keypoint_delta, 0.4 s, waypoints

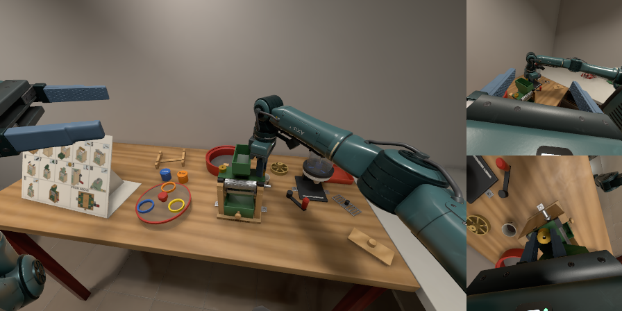R 93 365 458, 0 100 0, -44 0 -90, 24. L -190 82 239, 90 7 44, 43 12 -90, 110. Base. Camera 1435, 0 56 83, 100 0 0

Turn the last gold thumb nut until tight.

R501500500498500488502500511 L500500500
